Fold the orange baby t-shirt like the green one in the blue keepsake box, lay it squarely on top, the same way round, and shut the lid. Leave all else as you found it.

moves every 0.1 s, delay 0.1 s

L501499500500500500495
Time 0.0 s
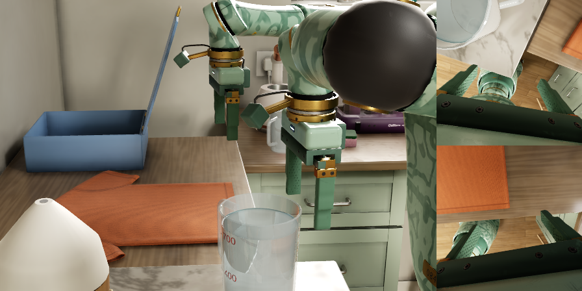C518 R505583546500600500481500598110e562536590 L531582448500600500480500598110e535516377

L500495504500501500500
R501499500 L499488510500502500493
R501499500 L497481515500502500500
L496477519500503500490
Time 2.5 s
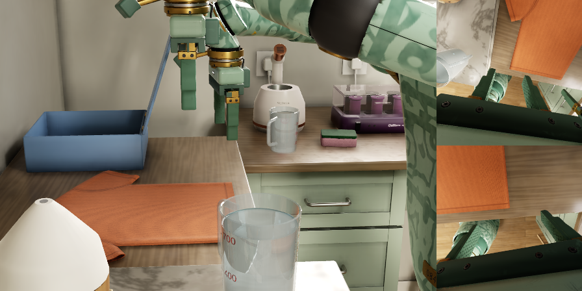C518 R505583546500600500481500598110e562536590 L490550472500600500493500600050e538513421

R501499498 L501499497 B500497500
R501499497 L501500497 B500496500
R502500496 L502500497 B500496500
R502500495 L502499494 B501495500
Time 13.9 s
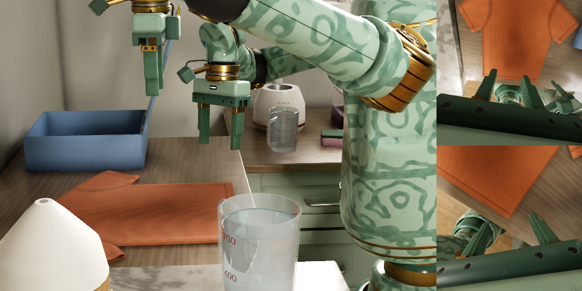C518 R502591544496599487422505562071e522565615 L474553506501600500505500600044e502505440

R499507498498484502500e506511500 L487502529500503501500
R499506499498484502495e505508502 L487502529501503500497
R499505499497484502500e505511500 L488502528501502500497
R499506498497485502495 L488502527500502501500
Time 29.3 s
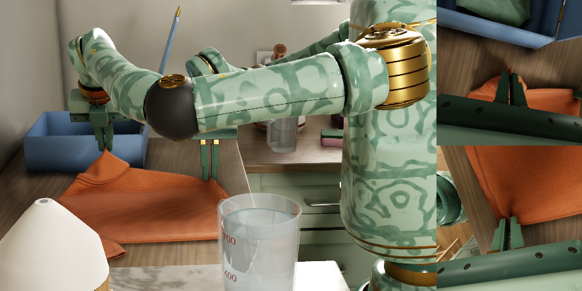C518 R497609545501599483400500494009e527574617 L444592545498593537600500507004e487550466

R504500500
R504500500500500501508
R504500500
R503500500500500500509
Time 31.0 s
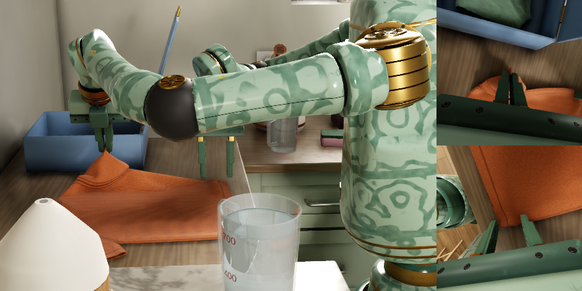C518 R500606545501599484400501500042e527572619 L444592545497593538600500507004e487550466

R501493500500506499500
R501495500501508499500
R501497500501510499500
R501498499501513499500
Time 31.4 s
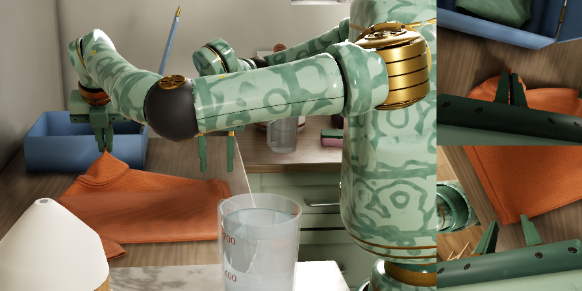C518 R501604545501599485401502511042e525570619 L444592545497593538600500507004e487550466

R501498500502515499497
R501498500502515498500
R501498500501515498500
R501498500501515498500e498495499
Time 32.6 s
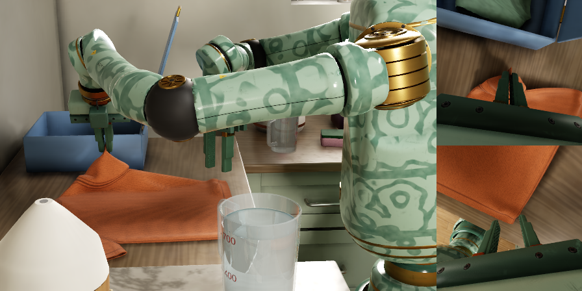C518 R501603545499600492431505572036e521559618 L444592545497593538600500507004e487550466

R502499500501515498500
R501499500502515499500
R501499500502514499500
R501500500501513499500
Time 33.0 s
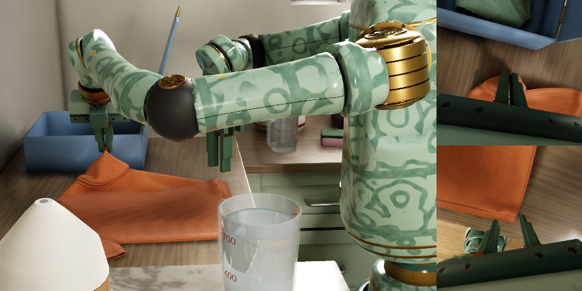C518 R502602545500600495450505586036e520556618 L444592545497593538600500507004e487550466

R501501500501512499500
R501501500501511500500
R501501500501510500500e499499498
R501502500502510500500
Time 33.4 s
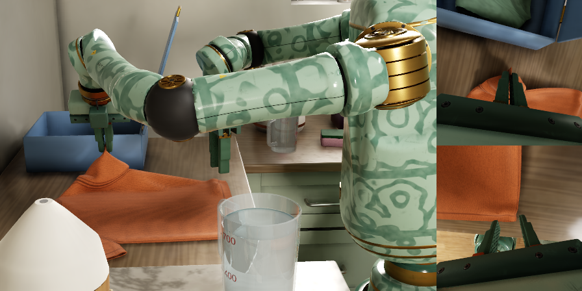C518 R502603545500600496466504594036e519553617 L444592545497593538600500507004e487550466

R501503500502510500497
R501503500501511500500
R502504500501511500500
R502504500501510500500
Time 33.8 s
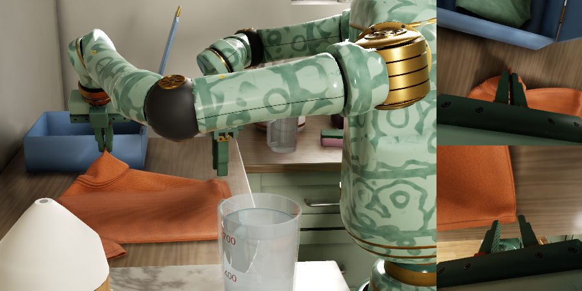C518 R502605545499600499482501598033e519552617 L444592545497593538600500507004e487550466

R501503499501510499500
R501502500
R501500500500502500500
hold
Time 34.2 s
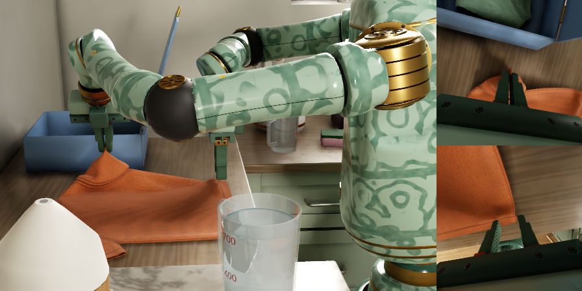C518 R502606545500600500493500600033e518551616 L444592545497593538600500507004e487550466

hold
R501501500
R501503500
R501504500
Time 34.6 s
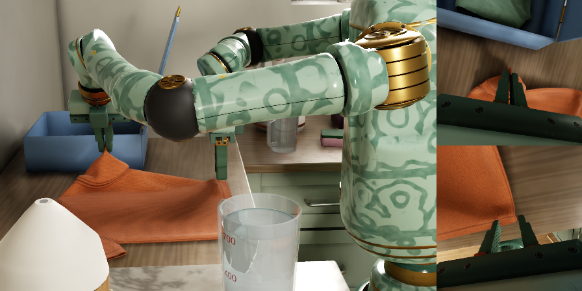C518 R503606545500600500493500600033e518551616 L444592545497593538600500507004e487550466

R500504500
R500504500
R501505500
R501505500e501507499
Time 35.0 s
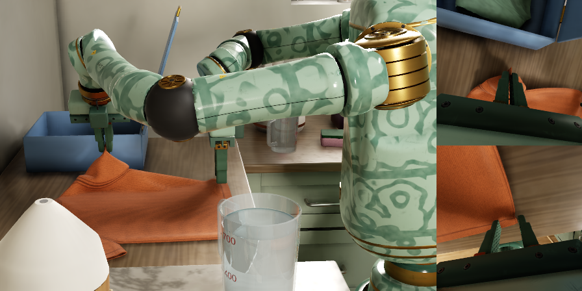C518 R503608545500600500493500600033e519553616 L444592545497593538600500507004e487550466

R501504500e501507499
R501503500
R501503500
hold
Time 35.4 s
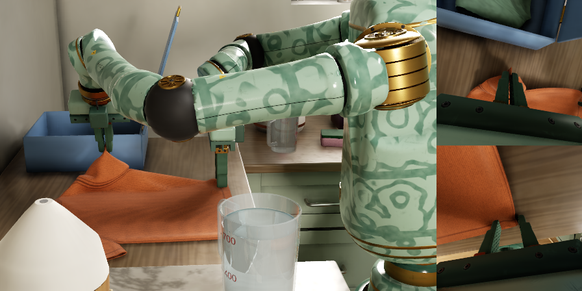C518 R503610545500600500493500600033e519555616 L444592545497593538600500507004e487550466

hold
R501501499500500500495
R501501498501500500490
R501501498
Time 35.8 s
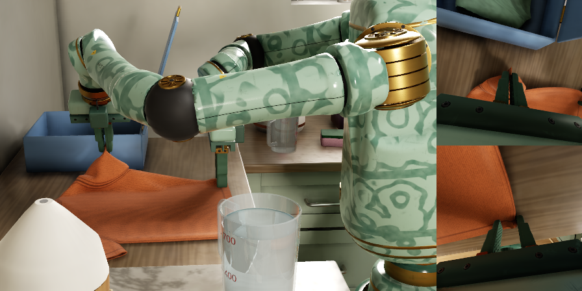C518 R503610545500600499493501600028e519555616 L444592545497593538600500507004e487550466

R501501498500500500497
hold
R501501499500500500496
R501501498
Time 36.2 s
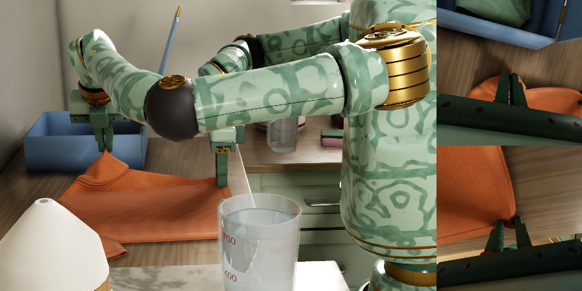C518 R503610544500600500493500600016e519555615 L444592545497593538600500507004e487550466

R500501498500500500496
R500501498
R501501498500500500497
R501501498
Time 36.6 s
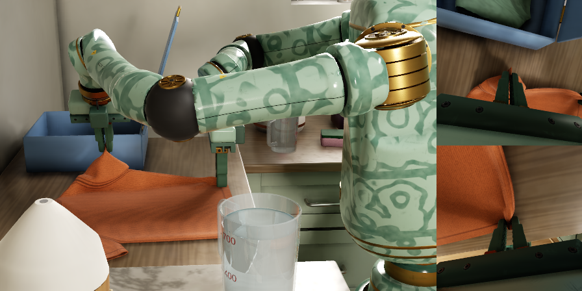C518 R503610543500600499493501600008e519555614 L444592545497593538600500507004e487550466

R501501498501500500497
hold
R501501498
R501501498
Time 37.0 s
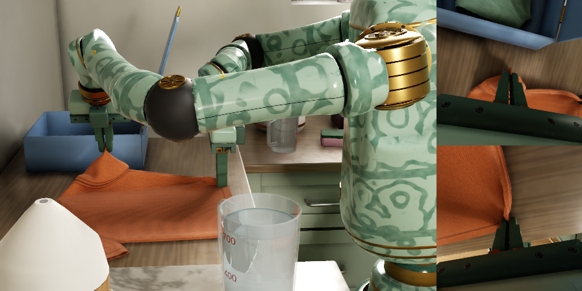C518 R503610542500600500493500600004e518555613 L444592545497593538600500507004e487550466

R501501498
hold
hold
hold
Le499492499
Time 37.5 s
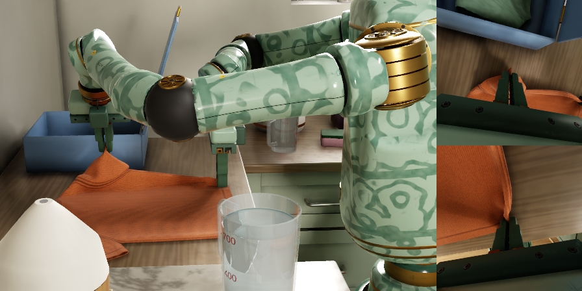C518 R503610542500600500493500600004e518555613 L444592545497593538600500507004e487550466

Le498481497
Le497474497
Le498473498
Le499473500
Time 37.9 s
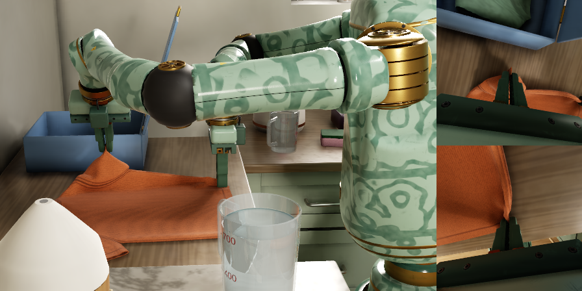C518 R503610542500600500493500600004e518555613 L444592545497593538600500507004e487543465

Le500473502
Le500475504
R500501500 L500500499499500500500e501475506
Le502475508
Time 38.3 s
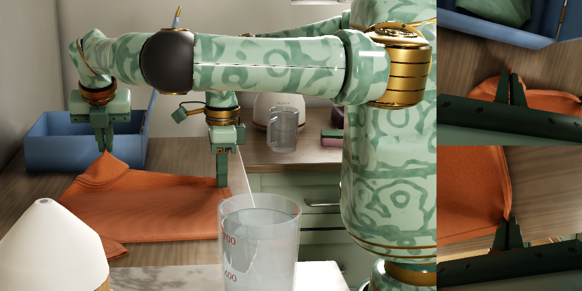C518 R503610542500600500493500600004e518555613 L444592545497593538600500507004e487532466

Le502481507
hold
hold
hold
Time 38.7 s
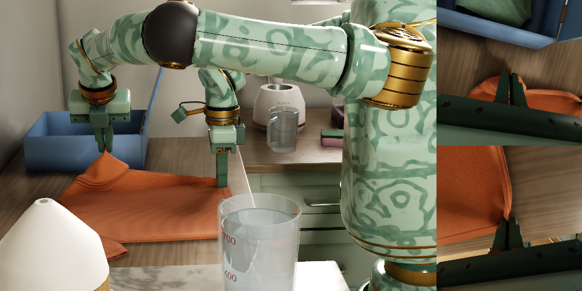C518 R503610542500600500493500600004e518555613 L444592545497593537600500507004e487524468

hold
R501499500501500500500 L501497497502500500500
R501497499503500500500 L501496494503500500500
R501494498505500500500 L501496492504500500500
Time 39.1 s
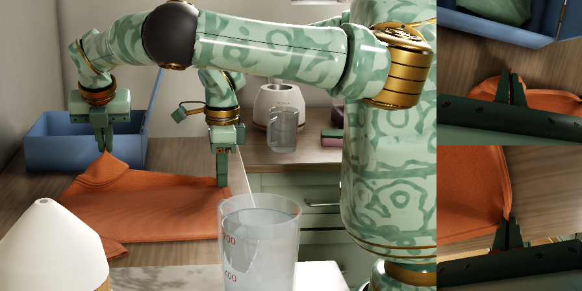C518 R503610542500600501493499600004e518554613 L444591544497592539600500507004e487524467

R501493498506500501500 L501495491505500501500
R501493498506500501500 L501496489505500501500
R501493496507500500500 L501496488506500500500
R501492495509500500500 L501498487506500500500
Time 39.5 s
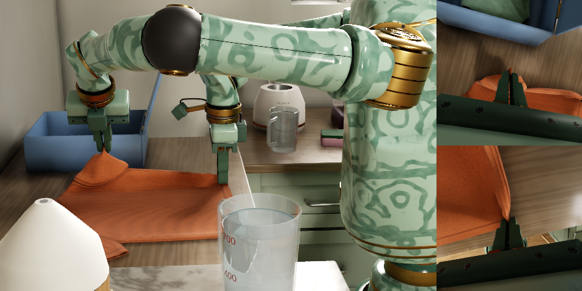C518 R503608541499600509493491599004e516549608 L445590541496590544600501507004e488525460

R501492493509500501500 L501499486506500500500
R501494493510500501500 L502499485507500500500
R502496493510500500500 L502500485508500500500
R501497492509500501500e499491474 L502503486507500500500e507508479
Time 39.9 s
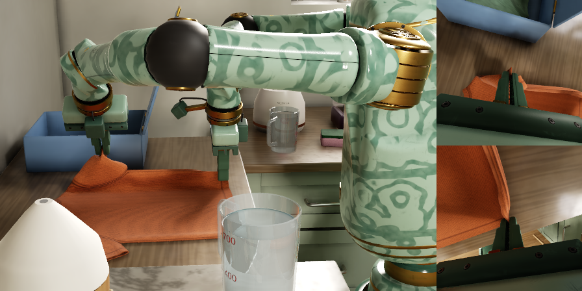C518 R503605538498597524493475597004e514541598 L445590534496584554600500507004e490528450

R501497492509500501500e500493475 L501503487507500501500e507507482
R501499493508500500500 L501504487506500501500
R501499493507500501500 L502505488505500500500
R501499494506500501500 L502505489505500500500
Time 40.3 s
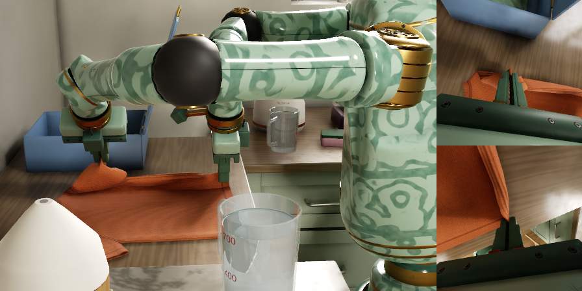C518 R504604535498593537494463593004e513538587 L445591528495578562600500507004e493532441

R501500496505500500500 L501503492504500500500
R501500498 L501501496
R501499499
L501500500
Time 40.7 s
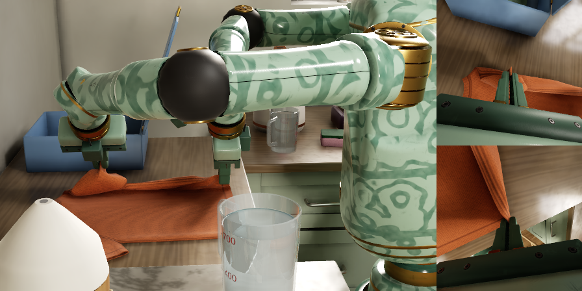C518 R504604533497591542494458590004e514536580 L446593525496576565600500507004e495535437

hold
hold
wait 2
R501500499501500500500 L500500498501500500500
R501501498 L500501496502500501500
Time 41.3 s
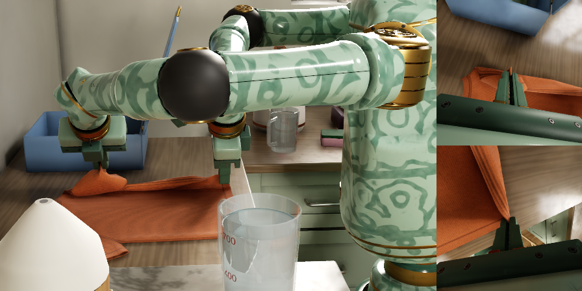C518 R504604533497591542494458591004e514536580 L446593525496576565600500507004e495535437

R501501497501500500500 L501503494503500501500
R501501496501500500500 L502504493504500500500
R501501496502500500500 L501504491504500500500
R501502495 L501505491504500500500
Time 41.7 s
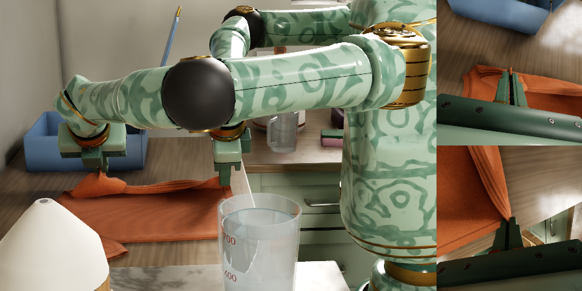C518 R504604532497590543494457590004e515536578 L446594522495573568600500507004e497538434

R501503496501500501500 L500506491504500500500
R502503496 L501508492504500500500
R502502496 L501507492504500501500
R501502496 L501507493503500501500
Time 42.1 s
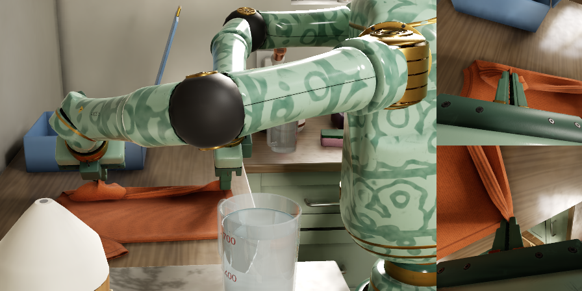C518 R504606530497589545494455589004e515537575 L446597519495569573600500507004e499542431

R501502497 L501506494502500500500
R501502498 L501505496
L501503498501500500500
hold
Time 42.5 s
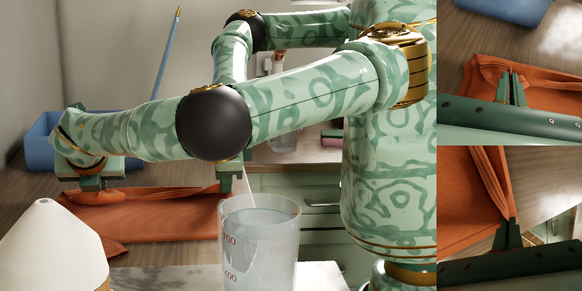C518 R505607529497589545494455589004e515538573 L446600516495566575600500507004e501545429

hold
hold
hold
R501499500500500500509 L500499499500500500519
R501498499500500500522 L501498498500500500540
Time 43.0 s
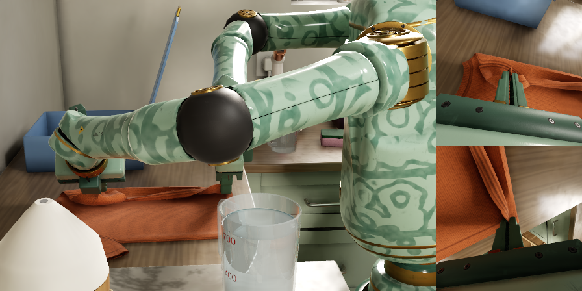C518 R505607528496589545494455589004e516538573 L446601516495566575600500507004e501545428

R500497499499500500500 L501498497500500500528
R500496499499500500506 L501498498500500500505
R501495499498500500500 L500498499499500500500
R501494499497500499500 L500497500497500500500
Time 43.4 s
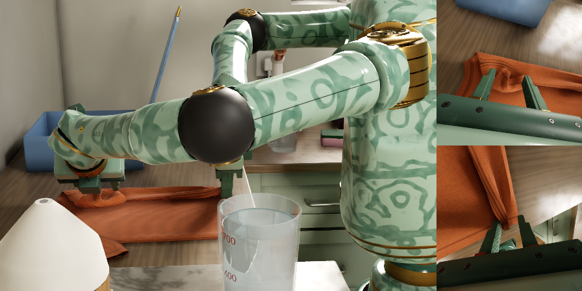C518 R505606528497590544494456590032e515537574 L447600515495566575600500507049e502545428

R500492500496500499500 L501495500496500500500
R500490499495500500500 L501493500496500500500
R501489499495500500500 L501493500497500500500
R501487499495500500504e498497511 L500491501497500500500
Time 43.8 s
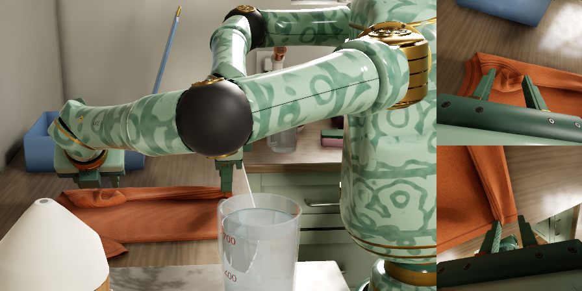C518 R505603528497592538494461592032e515535577 L447598515495569572600500507049e501543428

R501486499495500500500 L500490501496500500500
R501486499495500500500 L501489502496500500500e497487503
R501491499 L501493501
hold
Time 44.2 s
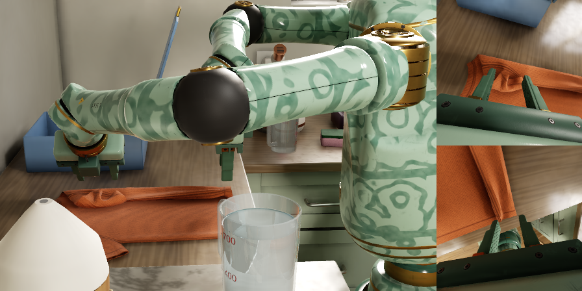C518 R505597527497595531494469595036e514533581 L446594515495573568600500507049e500539429

R500499500
hold
R500500501500500499497 L501499501
R500501501499500499500 L501498501499498498500
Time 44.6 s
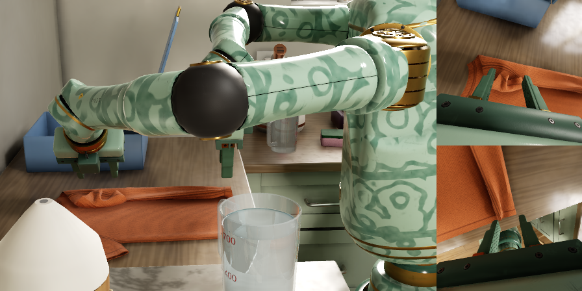C518 R505596527497595531494469595036e514533582 L446594515495573568600500507049e500538429

R500501501497500500496 L500497501498495497497
R500502502496500500500 L499497502498494496500
R501502502495500500495 L500497502497493495497
R500503502495500500500 L499496502497492495500
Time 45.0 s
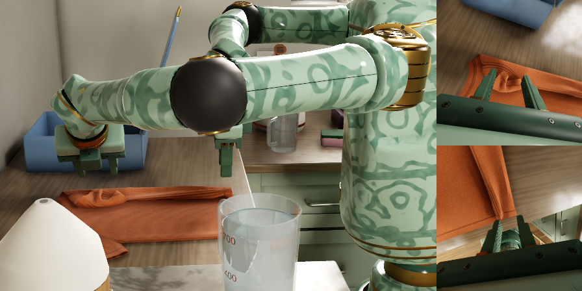C518 R504597527498596528493472596029e514535584 L446593515494574567599497512046e500536430

R500503503494500500494 L499496503497492495500
R500503503494500500500 L499496503496492494500
R500503503494500500495 L500497502496491493495
R500503503494500499500 L500496502496490493500
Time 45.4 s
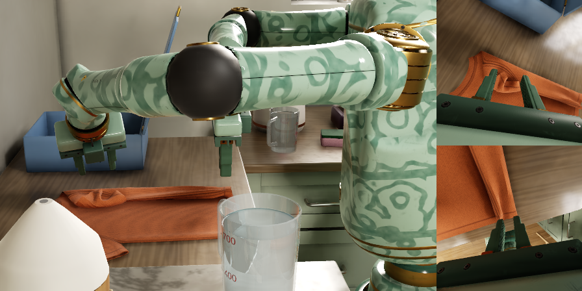C518 R504598529498598519493481598018e513538590 L446592517493579561596489525043e498532432

R499503503493500499496 L500496502496490493497
R499503502493500500500 L499496503496489493500
R500503502494500500500 L499496503495488493496
R500502503495500500500 L499497502495488492500e497485511
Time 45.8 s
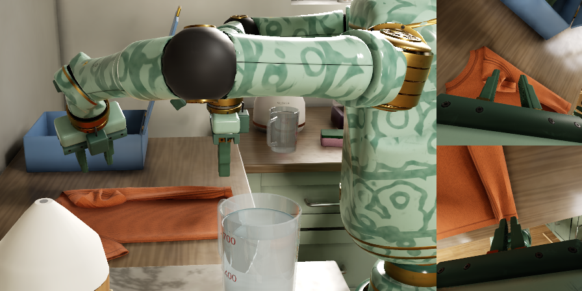C518 R504600530499600509493491599007e513543597 L445590518492583556589481541035e497528436

R500502502495500500493 L499497503495489492497
R500502502496500500500 L500497503495488492500
R500502502497500499500 L500498503495487492496
L499498502495487491500
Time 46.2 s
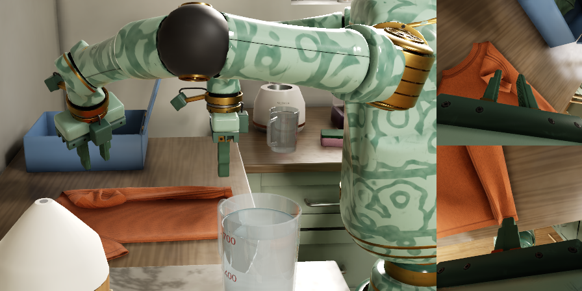C518 R504601531499600502493498600000e514547602 L445589519493587548577474558028e495522441

L499498503495487491497e495499512
L500499503495487492500
L500500503495487493500e496501510
R501499500e501503500 L499499503495486495500
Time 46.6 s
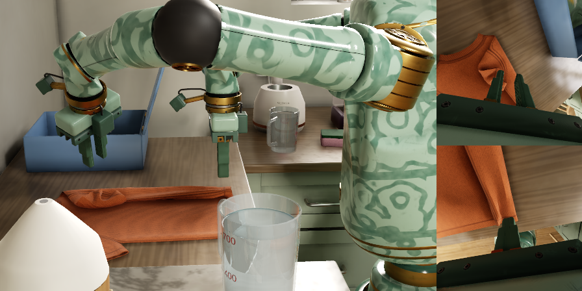C518 R504601531500600500493500600000e514548603 L444589520496592540560470574021e493520446

L499501502495485496495
L498501502495484497500
L499500503495484497500e498496510
L499500503495485497500
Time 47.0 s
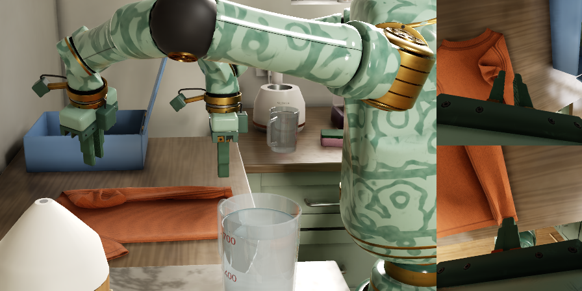C518 R504601531500600500493500600000e515548603 L443589521494595532539473588016e492518451

L499501502495485496495e497498512
L499501502496485496500
L499501502496485497500e498499510
L499501502495486497500
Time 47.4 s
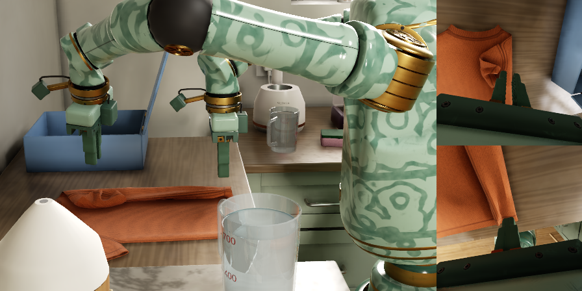C518 R504601531500600500493500600000e514549603 L443590522493597524516477596011e491517456

L500502502495486497497e497501513
L500502502495487497500e497503511
L500502502496487497500e497504510
L500502502496487498500
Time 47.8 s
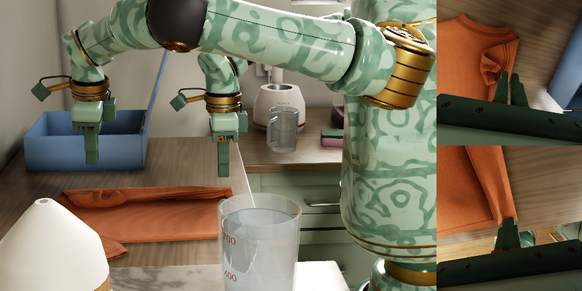C518 R504601531500600500493500600000e515548602 L442590523494599515494485599007e490517461

L499501501496488498500
L500501501496489497500e498504510
L500502502497489497503
L500503502497489498503
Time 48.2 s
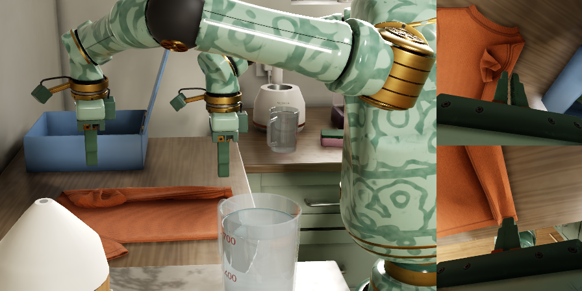C518 R504601531500600500493500600000e515548602 L442591524496600508475491596007e489518466

L500503501497490498491e498504509
L500502501497491498500
L500502501497492499500
L500501501497493499500e499505506
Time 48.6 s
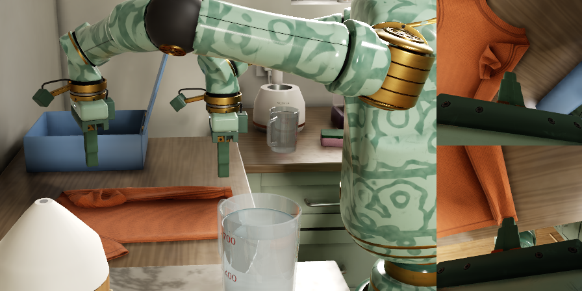C518 R504601531500600500493500600000e515548603 L441593524498600503460496591000e488520470

L501501501498494499500
L501501500499496499500
L500500500
hold
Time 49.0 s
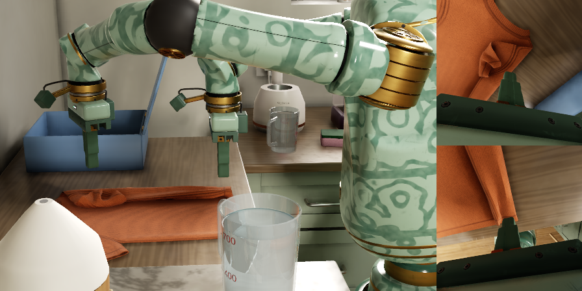C518 R504601531500600500493500600000e515548602 L441594525500600500452500588000e488521472

hold
R501501500499500500500 L503501501500502500500
R501503500 L505504501500504500500
R501504500 L506506502500506500500
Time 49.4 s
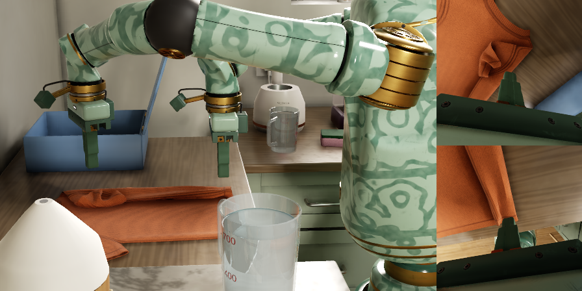C518 R504601531500600500493500600000e515549603 L442594525500600500452500588000e488521472

R501505500499500501500 L506507502500507500500
R501506501498500500500 L506509502500508500500
R501506501 L506510502500508500500
R501506501499500500500 L505511501500508500500
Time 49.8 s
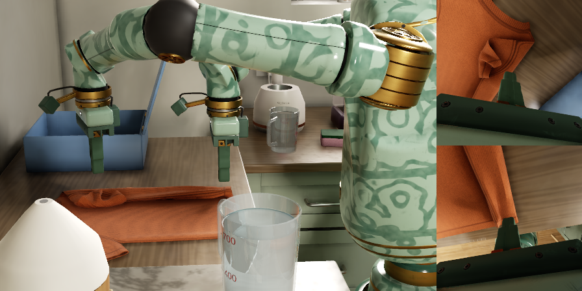C518 R504604531500600498493502600000e515551604 L444597526500600500462500592000e487523472

R502507500498500500500 L504512500499507500500
R502507500 L503513500498505500500
R501506501498500500500 L502513501497503499500
R501506501 L501512500497503499500
